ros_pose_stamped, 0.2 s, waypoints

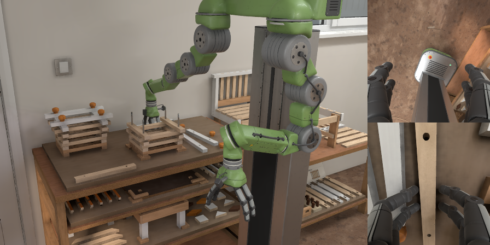R 83 -756 39, 0 0 -100, -9 100 0, 36, tips 19 -26 147, 18 26 146, -18 26 147, -18 -26 146. L 264 190 110, 0 0 -100, 35 -94 0, 126, tips 18 74 147, 18 -74 147, -18 -74 147, -18 74 147. Base. Camera 945 1017 770, -49 -81 -33, -86 52 1
right_pose: {position: {x: 0.0828, y: -0.7557, z: 0.0393}, orientation: {x: -0.044, y: 0.999, z: 0.002, w: 0.001}}
right_gripper: {position: 0.0358}
right_thumb: {thumb_x: 0.0186, thumb_y: -0.0256, thumb_z: 0.1468}
right_index: {index_x: 0.0184, index_y: 0.0262, index_z: 0.1463}
right_middle: {middle_x: -0.0184, middle_y: 0.0261, middle_z: 0.1468}
right_ring: {ring_x: -0.0184, ring_y: -0.0257, ring_z: 0.1464}
left_pose: {position: {x: 0.2640, y: 0.1902, z: 0.1100}, orientation: {x: -0.985, y: -0.175, z: 0.000, w: 0.000}}
left_gripper: {position: 0.1261}
left_thumb: {thumb_x: 0.0184, thumb_y: 0.0740, thumb_z: 0.1466}
left_index: {index_x: 0.0184, index_y: -0.0741, index_z: 0.1465}
left_middle: {middle_x: -0.0184, middle_y: -0.0741, middle_z: 0.1465}
left_ring: {ring_x: -0.0184, ring_y: 0.0741, ring_z: 0.1465}
base: {forward: 0.0000, left: 0.0000, turn_left: 0.000}

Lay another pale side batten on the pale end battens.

right_pose: {position: {x: 0.0825, y: -0.7560, z: 0.0392}, orientation: {x: -0.044, y: 0.999, z: 0.002, w: 0.001}}
right_gripper: {position: 0.0264}
right_thumb: {thumb_x: 0.0186, thumb_y: -0.0196, thumb_z: 0.1468}
right_index: {index_x: 0.0184, index_y: 0.0221, index_z: 0.1463}
right_middle: {middle_x: -0.0184, middle_y: 0.0209, middle_z: 0.1468}
right_ring: {ring_x: -0.0184, ring_y: -0.0207, ring_z: 0.1464}
left_pose: {position: {x: 0.2638, y: 0.1900, z: 0.1101}, orientation: {x: -0.985, y: -0.175, z: 0.000, w: 0.001}}
base: {forward: 0.0001, left: 0.0000, turn_left: 0.000}
